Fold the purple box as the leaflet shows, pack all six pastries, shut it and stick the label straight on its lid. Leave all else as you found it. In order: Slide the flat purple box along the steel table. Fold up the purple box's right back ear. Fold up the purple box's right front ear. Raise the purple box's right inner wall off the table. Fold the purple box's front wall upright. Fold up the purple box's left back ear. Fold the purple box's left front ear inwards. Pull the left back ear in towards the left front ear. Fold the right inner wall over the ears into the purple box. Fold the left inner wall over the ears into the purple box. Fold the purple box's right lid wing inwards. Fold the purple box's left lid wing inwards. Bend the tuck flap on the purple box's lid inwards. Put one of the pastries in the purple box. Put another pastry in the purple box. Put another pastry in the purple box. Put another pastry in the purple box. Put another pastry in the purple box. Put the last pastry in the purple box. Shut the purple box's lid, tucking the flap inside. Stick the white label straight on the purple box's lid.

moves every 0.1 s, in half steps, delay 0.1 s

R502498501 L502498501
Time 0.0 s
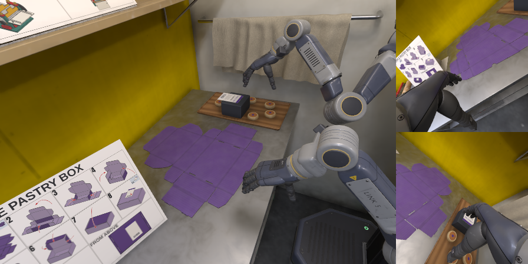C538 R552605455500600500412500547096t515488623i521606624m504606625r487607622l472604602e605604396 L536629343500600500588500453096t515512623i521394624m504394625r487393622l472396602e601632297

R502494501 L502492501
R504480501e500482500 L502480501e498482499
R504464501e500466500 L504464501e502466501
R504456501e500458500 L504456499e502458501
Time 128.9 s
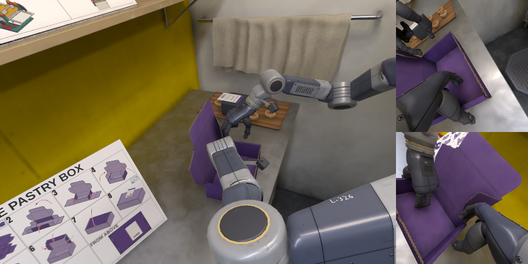C538 R522634410493600499401493493052t515513625i524581626m506579625r490540566l479539560e622612429 L513653363494597475475474407084t515502625i523401625m506405625r490460563l479461556e510571280

R471508483499520504500 Lt500499500m500498500r500500497l500499498
R466508491501512504500 Lt500501500i500501501r500499498l500500499
R465508493501510504500 Lt500502500m500497500r500499500l500500501
R472508495501508502500 Lm500496500r500500502
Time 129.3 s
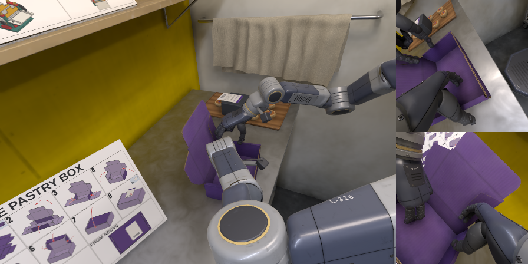C538 R515635407488599500401488507051t515513625i524581626m506577625r490540566l479539560e618615425 L513653363494597475475474407086t515504625i523401625m506405625r490459560l479460554e510571280

Rm501508501 Li501500500l500501502
R491506498m501510502 Lr500500502l500501502
Rm502511502 Lt500497500i501501500m500499500
Rm502512502
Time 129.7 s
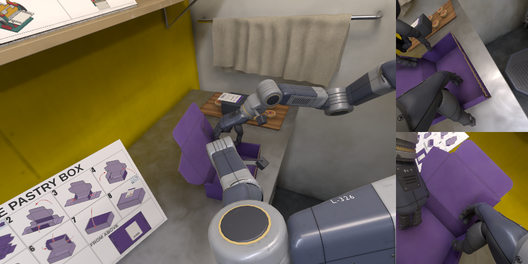C538 R513636406487599501401487510050t515513625i524581626m506575625r490540566l479539560e616615424 L513653363494597475475474407088t515505625i523401626m506404625r490459563l478461557e510572280

Rm502513501 Lt500498500i501500500l501500500
Rm502513501 Lt500500501m500498500
Rm502513501 Lt500501500
Rm501512501
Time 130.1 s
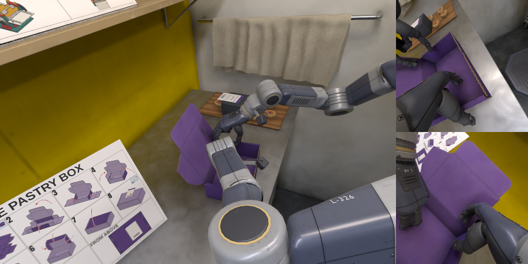C538 R513636406487599501401487510051t515513625i524581626m506578625r490540566l479539560e616615424 L513653363494597475475474407088t515506625i523401625m506404625r490459563l479461557e510572280

R501502502m501512501 Lt500497500
R522492506e517496510
R545482515501498496500m501510500 Lt500497500i501502500m500500501
R562476520500498494500 Lt500498500
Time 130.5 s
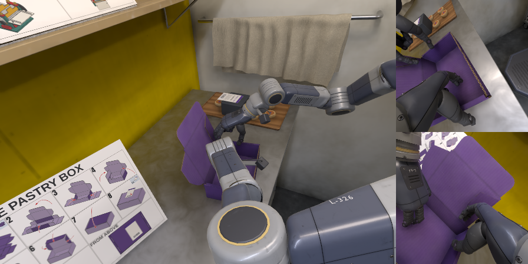C538 R517635407487599501401487510055t515513625i524581626m508586626r490540566l479539560e618615425 L513653363494597475475474407087t515504625i523401625m506404625r490459563l479461557e510571280

R567478525500496494500m499501500 Lt500499500
R567484546500488492500m499498500 Lr500500501l500500501
R559492563500482492500t500493500i500507500m499500499
R546492554500476492500t500485500i500515500m499507499
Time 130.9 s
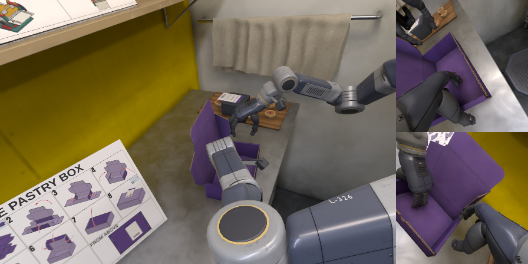C538 R531630415492600500400492503057t515513625i524581626m507588626r490540566l479539560e628616426 L513653363494597475475474407085t515504624i523402625m506405625r490459564l479461557e510571280

R535490528501472489500t500483500i500517500m499511500
R522488498503470487500m500509500 Ll500500501
R512484474505468486500m500504500e480464534 Lr500500501
R506482463505466486500
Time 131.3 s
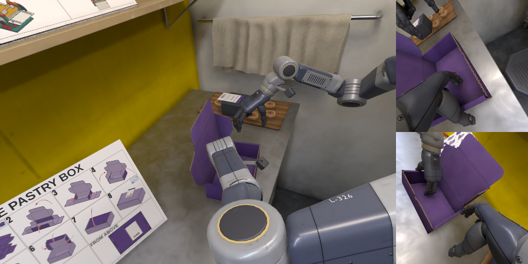C538 R538628418499600501402499482088t515496625i524598626m506598626r490540566l479539560e633612431 L513653364494597475475474407085t515504624i523402625m506405625r490459564l479461558e510571280

R506482463505466486500 L502528485t499500500m500498500
R505486465505466486500 L503510487t500501501i501499501m500497501
R502490468505466486500 L503488489t500503500i501500501m500495500r500501501e495472520
R501494473505466488500 L504466491t500504500i501499501m500495501l500500501e495464518
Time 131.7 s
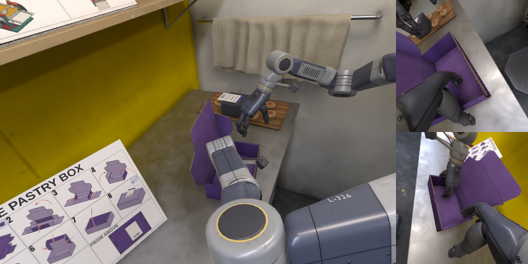C538 R540625411509599506411510456089t515495625i524599626m506599625r490540566l479539560e626604437 L513653363493596473475472407089t515505625i523400625m506402625r490459565l479461559e510571280

R500498477506466490500 L505444495i500497500e496460507
R497508482508466492500 L504424491e497452490
R494514487508466492500 L497412482498496501500t500496500i500504500m500504500
R491516490508466492500 L493428469500484500500t500488500i500512500m500511500
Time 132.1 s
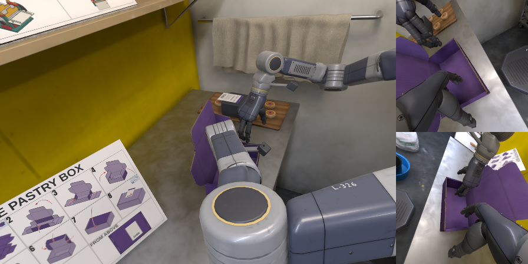C538 R539625407514598514426520435089t515495625i524599626m506599625r490540566l479539560e618598439 L513639361492595469475468409095t515508624i524398625m506398626r490460566l478461560e509562280

R487518491511466493500 L492454455504472501500t500488500m500511500
R489520491511466493500 L492472448506468500500t500489500i500510500m500512500
R490522492508468492500 L494480448506466498500t500489500i500511500m500512500e517476439
R492534492506472492500 L492484448504464501500t500496500i500502500m500501500
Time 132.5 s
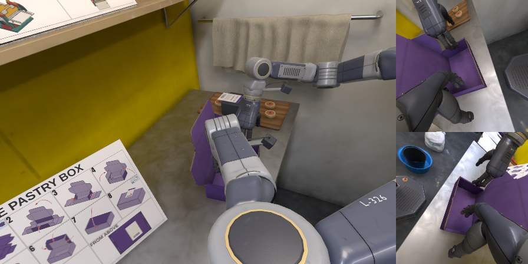C538 R536629406515596525447529420089t515495625i524599626m506599625r490540566l479539560e610595439 L511629351499596472495471404068t515495625i524412626m506412626r490460566l478461560e511555267

R493548491507476494500 L493486450504466501500t501487499i500506500m500505499r500499498l501500498
R495558491504486499500 L493486452506466498500t500497500m500504500r500499500l501500500
R498560492e501518489 L489486453504464499500t500491500i500506500m500508499r500500499l500500499
R500560494 L478484456502466499500t499502500i500502499m500502500r500500501l500500501
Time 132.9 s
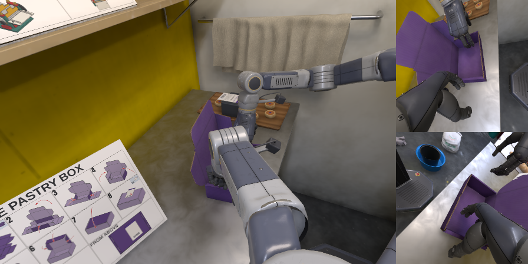C538 R534640404515594530460534415089t515495625i524599626m506599625r490540566l479539560e605596436 L509626340506597476521475405051t515485624i524419626m506418625r490459565l479461559e516550254

R501556496 L465484462498466499500t500502500e516478477
R501542498 L450484476493470496500i500499500e502478506
R502528501500500500500 L435486491488476493500
R504522505 L429486499486478494500
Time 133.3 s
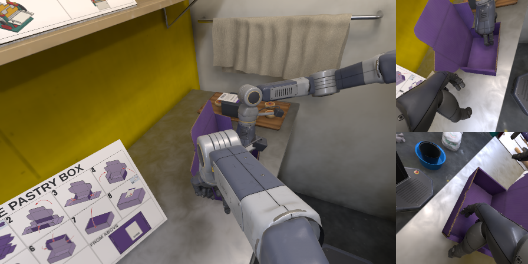C538 R534651403515594530460534415089t515495625i524599626m506599625r490540566l479539560e607600434 L500623333514596475542472414052t515486624i524420625m506419625r490460566l479461560e520545249

R504522505 L432488500486480494500
R506526507 L437488499488482495500
R507532509 L448490500490486494500
R507534509i499501499m500502500 L469496502493492498500e491494527
